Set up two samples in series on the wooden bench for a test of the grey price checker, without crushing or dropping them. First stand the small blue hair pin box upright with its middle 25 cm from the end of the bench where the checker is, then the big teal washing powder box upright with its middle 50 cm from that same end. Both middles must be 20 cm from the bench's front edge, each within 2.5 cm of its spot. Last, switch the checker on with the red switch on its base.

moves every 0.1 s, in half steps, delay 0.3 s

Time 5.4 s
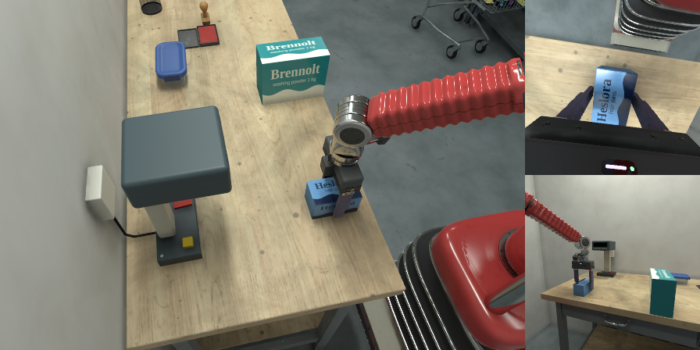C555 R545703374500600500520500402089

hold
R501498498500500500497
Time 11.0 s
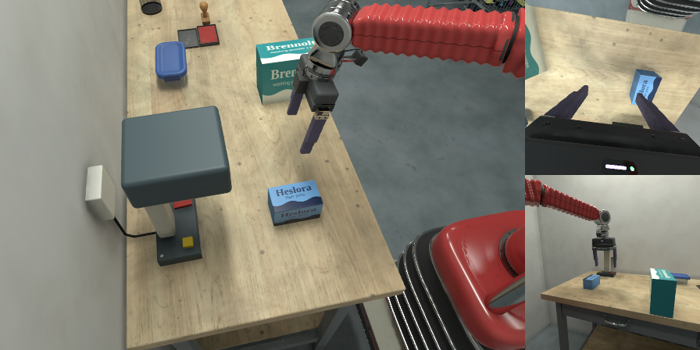C555 R522668403481598496520500402114

R506488609499500516500
R508492612497500516500
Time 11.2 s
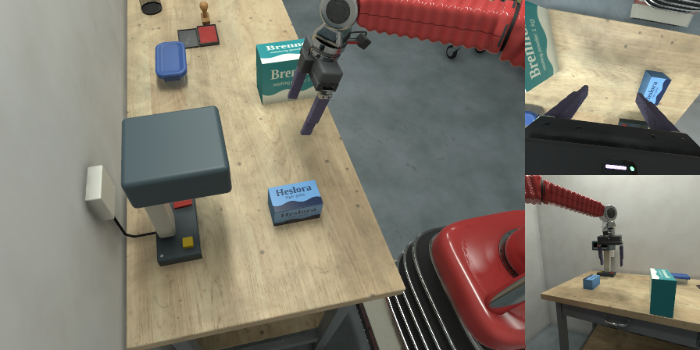C555 R523665414475597494520499402114

R508494612497500516500
R506496611497502516500
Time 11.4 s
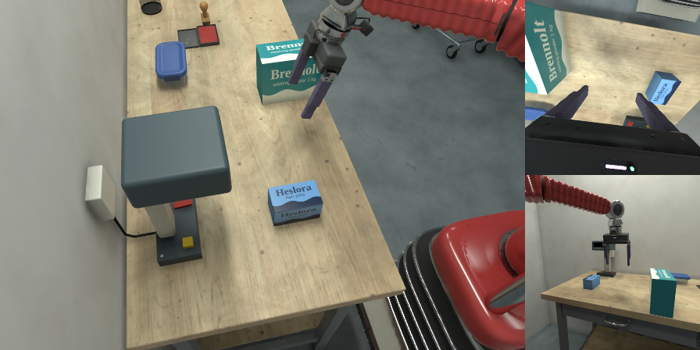C555 R523663425469595493520500402114

R506496609498502518500
R506498611498500518500
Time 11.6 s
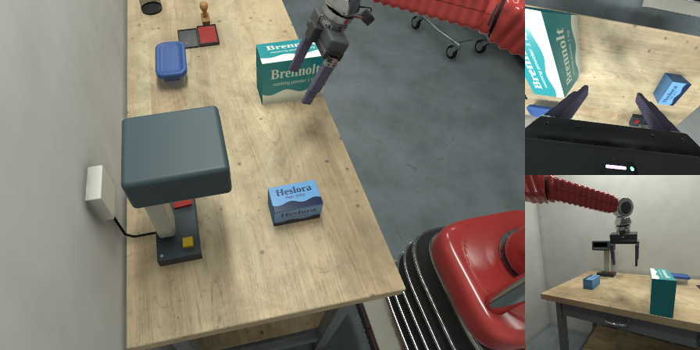C555 R524662437464593492521499402114

R508496612499500516500
R506498609497500516500
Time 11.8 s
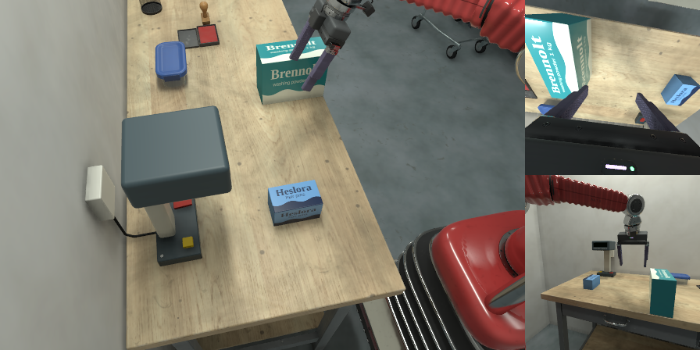C555 R525662448459591491520499402114

R506496603497502516500
R504498583498502514500
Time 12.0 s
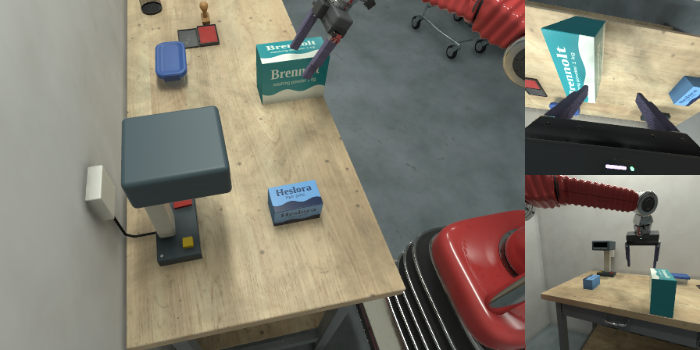C555 R525662459453588490521500402114

R502496558499500510500
R501496530500500506500
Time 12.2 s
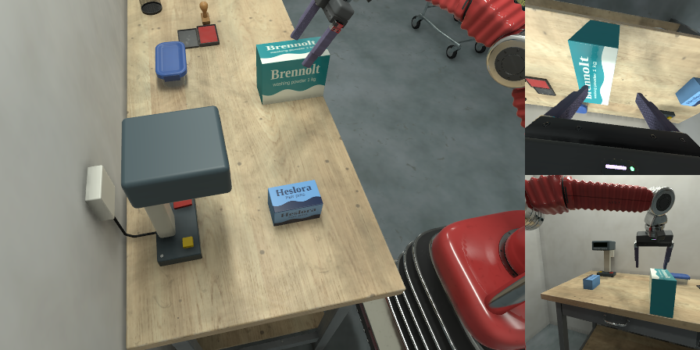C555 R526662471449585489521500402114

hold
hold
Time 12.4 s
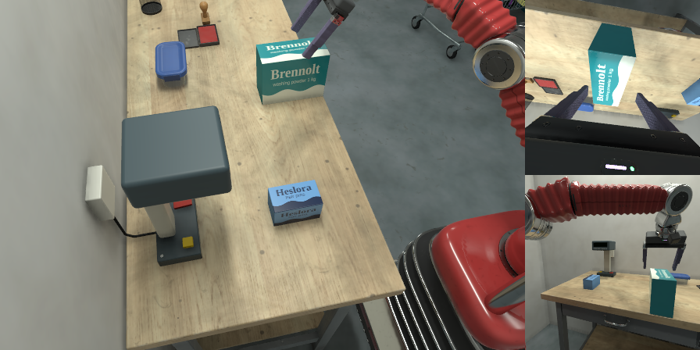C555 R527662479445583488520499402114

R501498498
hold
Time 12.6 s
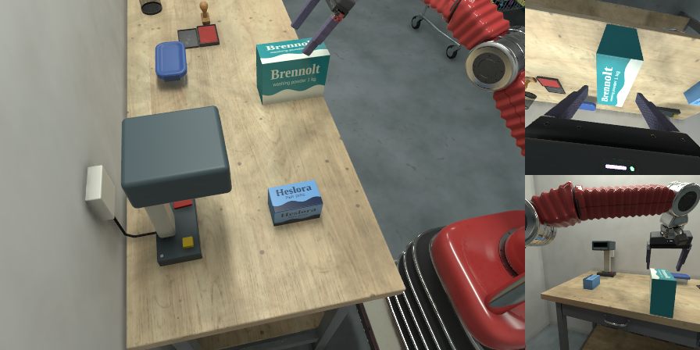C555 R527662481444582488520500402114

hold
R493514496
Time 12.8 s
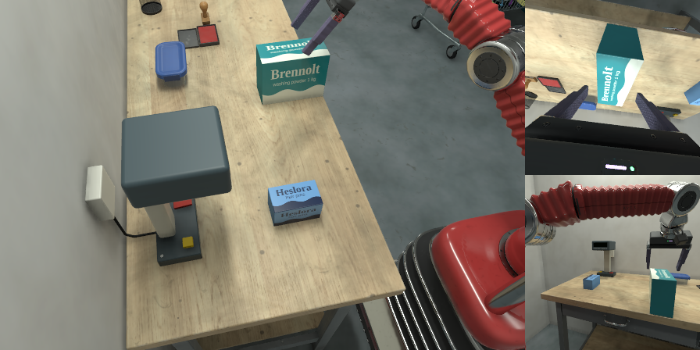C555 R527662481444582488520500402114

R485534493500500500492
R478552491
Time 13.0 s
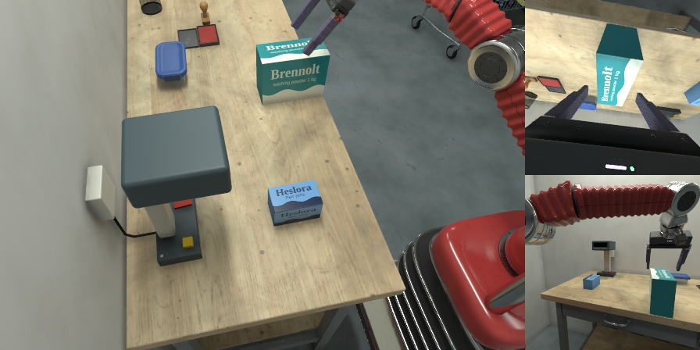C555 R527662481444582488520500402114

R473558491
R471562491
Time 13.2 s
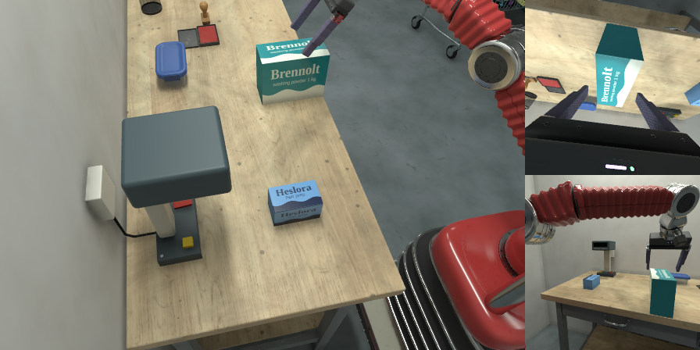C555 R526664481444582488520500402114

R475562494
R478550495500500500492
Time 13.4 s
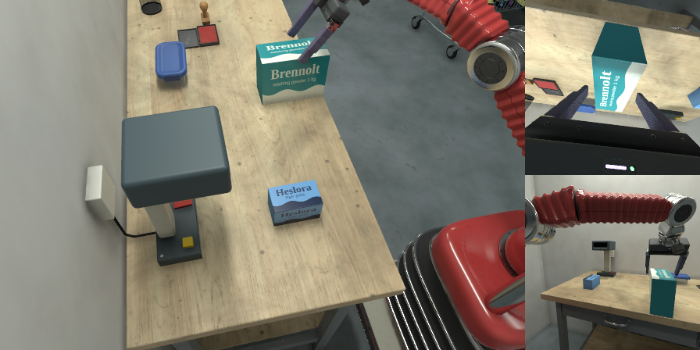C555 R524669480444582488520500402114

R482538496
R490520497
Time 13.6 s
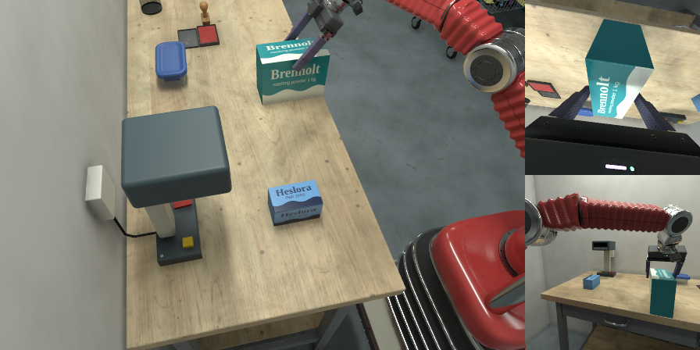C555 R521676479444582488520500402106

hold
hold
